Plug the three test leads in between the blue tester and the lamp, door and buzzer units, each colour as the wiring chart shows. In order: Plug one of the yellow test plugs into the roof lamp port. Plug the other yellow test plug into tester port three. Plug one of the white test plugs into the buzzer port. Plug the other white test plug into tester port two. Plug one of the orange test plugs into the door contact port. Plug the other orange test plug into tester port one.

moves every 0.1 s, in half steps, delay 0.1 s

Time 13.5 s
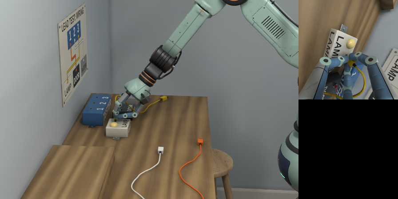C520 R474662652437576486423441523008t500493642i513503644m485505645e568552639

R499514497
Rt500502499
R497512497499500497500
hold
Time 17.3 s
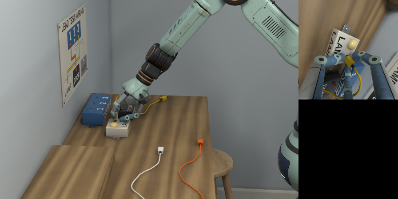C520 R474662652444582492418445516026t500480645i519510646m480510646e568551637

R496470498521496483500t500501500
R498478499515498487500t500503499
R499490502507500494500
R500498500503500499500t500500499i500501500m501501500
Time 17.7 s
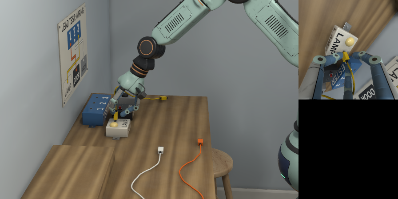C520 R474656651453588502412453507028t500477647i519510646m480511646e569549633

Rt500500501i499500500
Rt500510500i490495500m510495500
hold
Rt500506500i495498500m505497500
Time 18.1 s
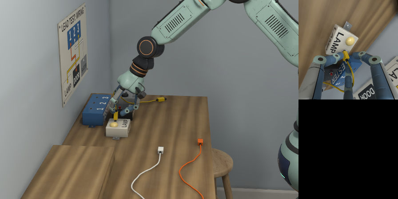C520 R474656651453588503412453507020t500483647i516509647m484510647e569549633

Rt500506498i491495496m508495496
R500502500t500513494i484491490m516490490
hold
Rt500507497i492495495m510494494
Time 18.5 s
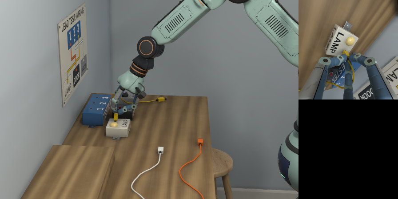C520 R474656652453588503412453507001t500492644i506503644m491506645e569549633

Rt500507496i491495494m511493493
R499502502t500508496i490494494m512492493
R499504502t500507496i490495494m512493493
R500506500t500508496i490494494
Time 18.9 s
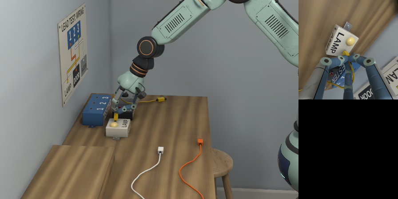C520 R474656652454589503412454507001t500492644i506503644m491506645e569549633

R498510499t500509496i488494493m513492492
R498514499t500510495i487493492m515491491
R497516501i487492491m515491490
R497516501i487493492m514491491
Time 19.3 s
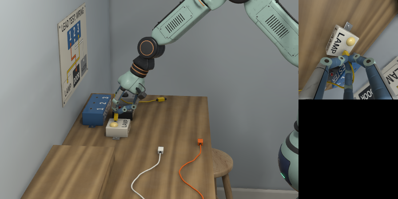C520 R474656652453588503412453507001t500492644i506504644m491506645e569549633

Rt500508496i488493493
Ri489493493m513491492
hold
Ri490494494m512492493
R496516500t500507496
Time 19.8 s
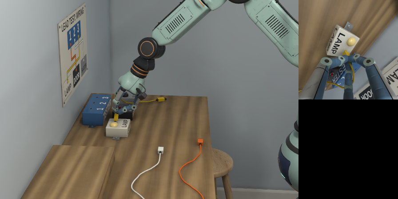C520 R474657652453588503412453507001t500493644i506504644m491506645e569549633

R493518501
R492518503
R492518503
R493520501
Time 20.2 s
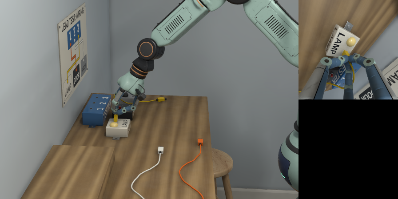C520 R474657652453588503412453507001t500493644i506504644m491507645e568550633

R495524502t500507497i489492493m513490492
R496526500
R496502500t500508496i488491491m514489490
hold
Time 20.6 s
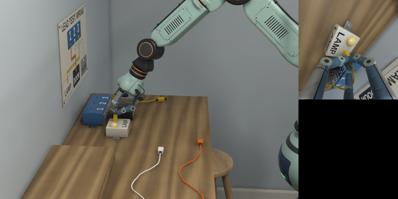C520 R473658652453588503412453507001t500494643i506505644m491508646e568550633

Rt500508496i489493493m513491492
Rt500504499i494496497m508494496
Rt500501500i497498499m505496498
hold
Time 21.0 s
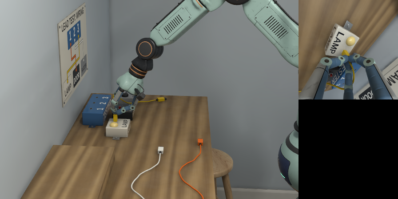C520 R473657652454589503412454507002t500492645i507504645m491507646e568550633

Rt500502499i496497498
R498504499i497497498
R497498501t500497500i501500499m501498498
R500488500t500492502i507504501m496501500
R507472499t500484501i515509501m488506500
R521452497501500498500t500490502i510506502m492505501
